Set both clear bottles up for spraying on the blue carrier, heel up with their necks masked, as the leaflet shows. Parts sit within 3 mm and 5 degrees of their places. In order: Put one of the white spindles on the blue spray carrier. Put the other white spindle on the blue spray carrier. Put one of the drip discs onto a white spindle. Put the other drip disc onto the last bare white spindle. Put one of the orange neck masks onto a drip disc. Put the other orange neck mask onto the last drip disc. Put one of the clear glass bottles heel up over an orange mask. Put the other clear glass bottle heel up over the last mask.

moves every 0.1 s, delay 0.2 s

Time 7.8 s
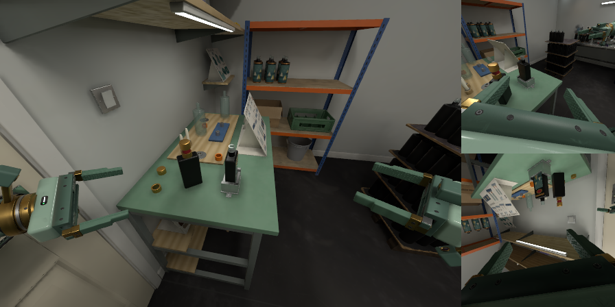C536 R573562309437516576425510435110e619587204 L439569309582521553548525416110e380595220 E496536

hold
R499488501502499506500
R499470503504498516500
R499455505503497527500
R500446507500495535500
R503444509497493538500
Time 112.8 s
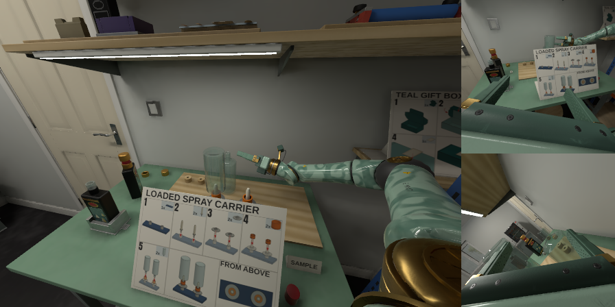C528 R514584402415497553544551574109e599553321 L405572263541521589585525454110e403598156 E464528

R495522502515492471500
R495519502512493478500
R495516502508495485500
R498510500503497492500
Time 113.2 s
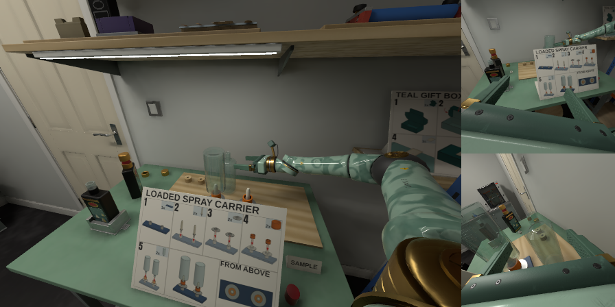C528 R512594404415525547550509586109e597551323 L405572263541521589585525454110e403599156 E464528

hold
hold
hold
R496510502
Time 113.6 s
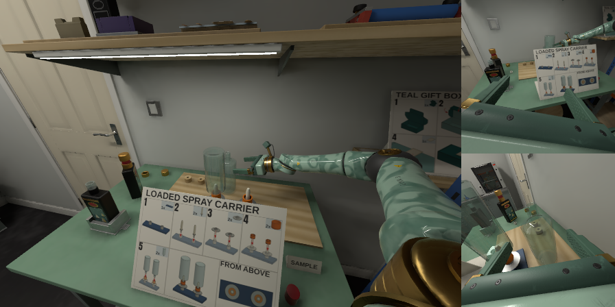C528 R512597404416531545548500588109e594550325 L405572263541521589585525454110e403599156 E464528

R492521504500501499500
R489526505
R489525506501500499500
R486522507
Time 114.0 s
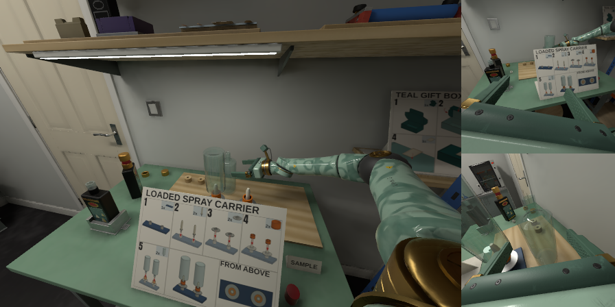C528 R509603405417532546548500588109e592552326 L405572263541521589585525454110e403598156 E464528

R483517508
R484513508
R487508507500501500500
R494504503
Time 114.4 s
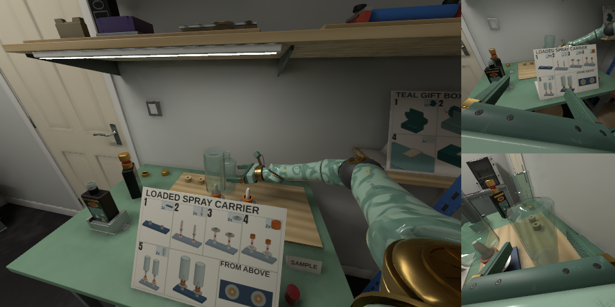C528 R503612409417532545548499588109e583558330 L405572263541521589585525454110e403598156 E464528

hold
hold
hold
R494505504
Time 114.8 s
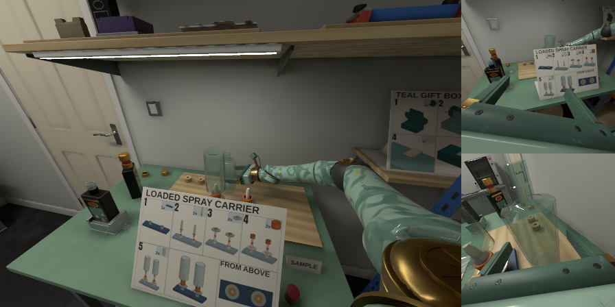C528 R500614410417532546548499588109e579560332 L405572263541521589585525454110e403598156 E464528

R487510507
R485511507499500499500
R488508507
R494504504
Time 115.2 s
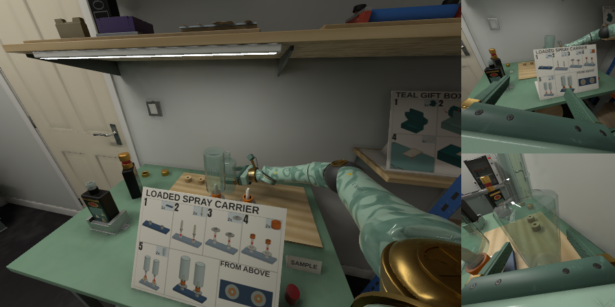C528 R497617412417532546548499588109e576562333 L405572263541521589585525454110e403598156 E464528

hold
hold
hold
hold
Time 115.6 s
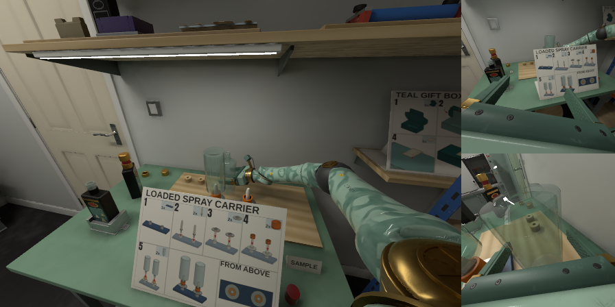C528 R495619414417533546548499588109e571564334 L405572263541521589585525454110e403598156 E464528

R500500500500500500466
hold
hold
hold
R500499499500500500500
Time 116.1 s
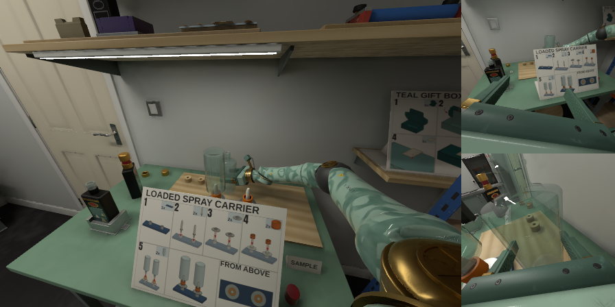C528 R495619414417533546548499588084e571564334 L405572263541521589585525454110e403598156 E464528

hold
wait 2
R501485500
R503470501500501501500
R509455505498503506500
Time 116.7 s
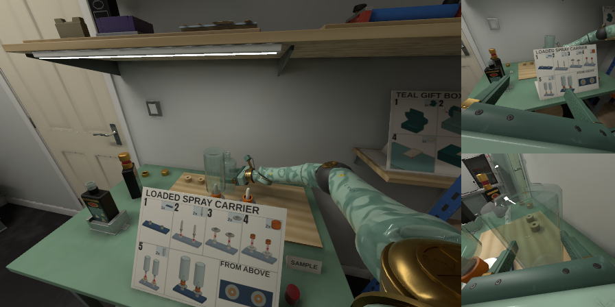C528 R495619414417533546548499588085e571564334 L405572263541521589585525454110e403598156 E464528

R514450507495506511500e517479498
R518454510489509516500
R520461511483510519500
R521468510480509521500
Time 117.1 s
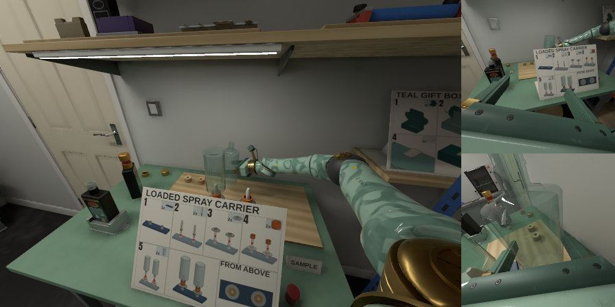C528 R498603416418529549552507585084e577556333 L405572263541521589585525454110e403599156 E464528

R521471508480509521500
R523473503480508521500
R523475496480507521500
R523478489479506521500
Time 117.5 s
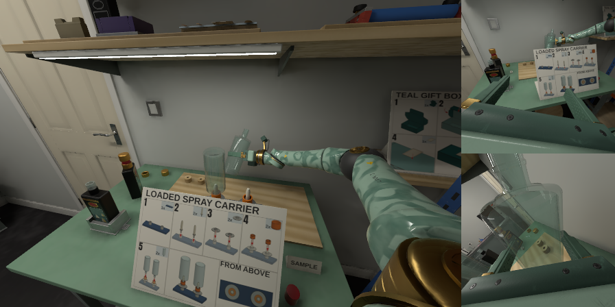C528 R507590420418518555556546569084e583552331 L405572263541521589585525454110e403599156 E464528

R523479484479505521500
R524482478478503520500
R525483473478503520500
R526486467478502519500
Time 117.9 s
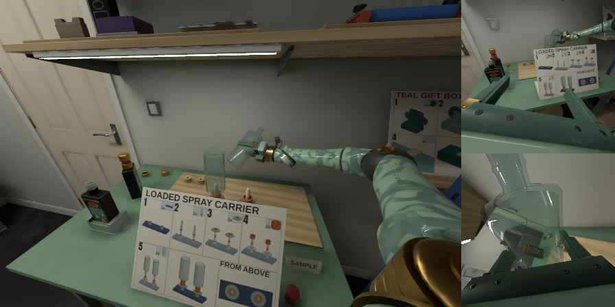C528 R517581416420510559541580543084e594549325 L405572263541521589585525454110e403599156 E464528

R527487463477501519500
R527489459476500519500
R526490457476499518500
R523492459475498517500
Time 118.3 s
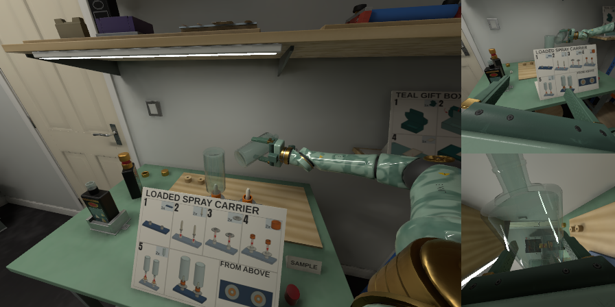C528 R528575403420506559515598510084e608549312 L405572263541521589585525454110e403599156 E464528

R520494462474498516500
R516496466474498515500
R514497469474498514500e509477478
R511499472473497513500
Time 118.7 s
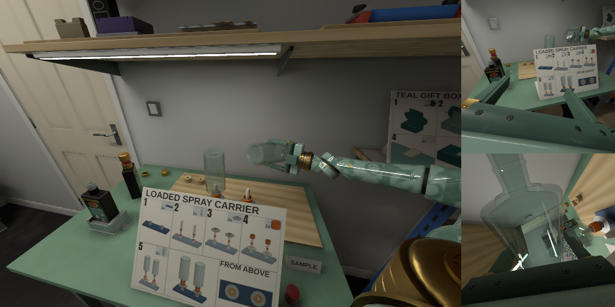C528 R538572385418507557488595471084e619547295 L405572263541521589585525454110e403599156 E464528

R507501476473497511500
R503503481472497510500
R500504484471497509500
R498506486471498508500
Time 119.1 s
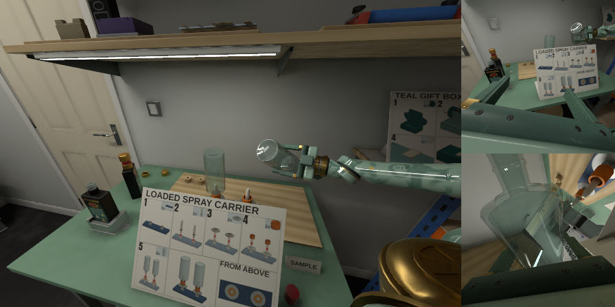C528 R543572374415511551471571436084e622538287 L405572263541521589585525454110e403599156 E464528

R497506488470499508500
R496505490472499507500
R496504493475500506500
R495503495480500504500
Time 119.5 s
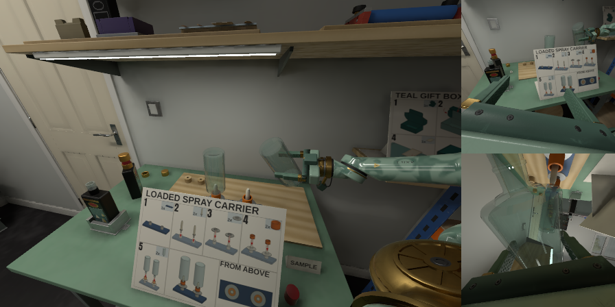C528 R543574368412520542465532412084e620529288 L405572263541521589585525454110e403599156 E464528

R495502497487500503500
R497500499494500502500
hold
R500498499
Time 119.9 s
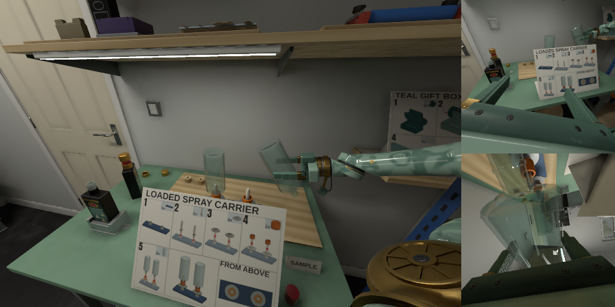C528 R540576366410526535464502407084e618525291 L405572263541521589585525454110e403599156 E464528

hold
hold
hold
R490495503502500506500e502515504
R479491507505500513500
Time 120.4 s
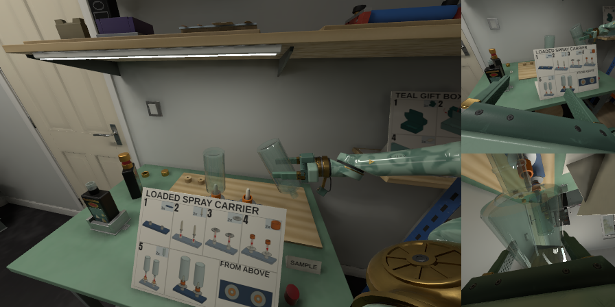C528 R540576366410526535464500407085e618525291 L405572263541521589585525454110e403599156 E464528

R469489511507499519500
R465487513509499522500
R464488512509500522500
R467491511508501520500
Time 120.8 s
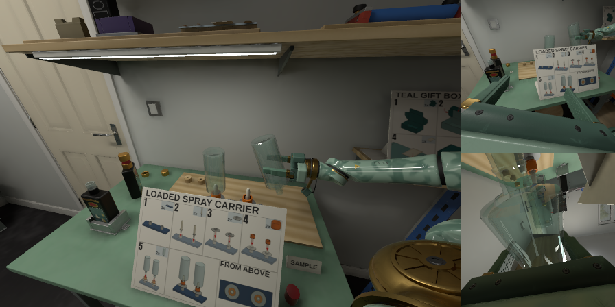C528 R530573369406503535465500406084e618535296 L405572263541521589585525454110e403598156 E464528

R474496509506500517500
R482501506504500513500
R490506503502500506500
R496510500501500502500
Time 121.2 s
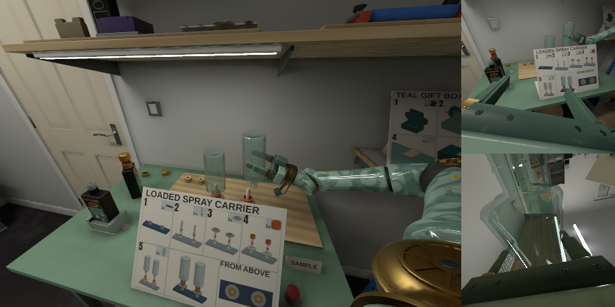C528 R517570374410473533465501406084e611548309 L405572263541521589585525454110e403598156 E464528

R499512499
R499513499
R499515500
R500518500
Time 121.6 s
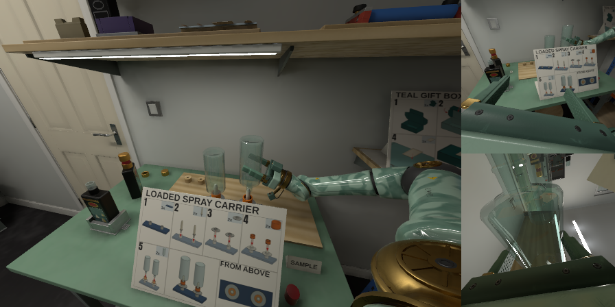C528 R515575375411469533465501406084e607552313 L405572263541521589585525454110e403598156 E464528

R501520500
R500521499
R500519499
R500516500
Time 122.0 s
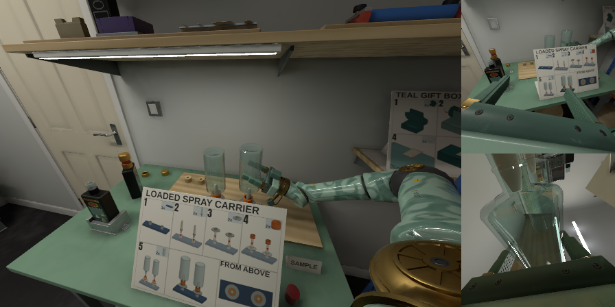C528 R515584375411469533465501406084e604555316 L405572263541521589585525454110e403599156 E464528

R500512500
R500507499500501499500
R500504499
hold
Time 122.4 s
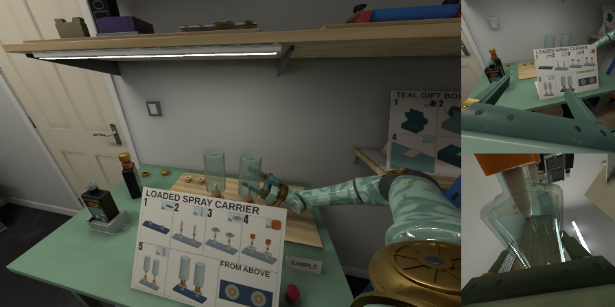C528 R515590375411469533465501406084e601559318 L405572263541521589585525454110e403599156 E464528

hold
R500499501500500500500
hold
hold
hold
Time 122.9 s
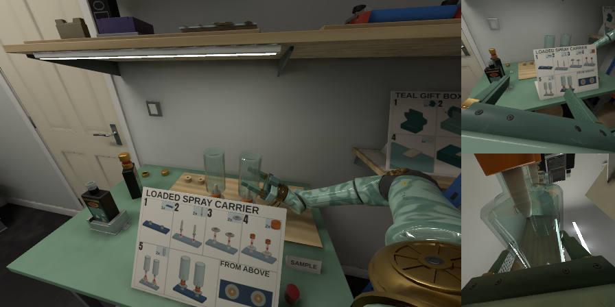C528 R515590375411469533465501407084e601559318 L405572263541521589585525454110e403599156 E464528

R500499500500500500500
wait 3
R500499499500500500526
hold
hold
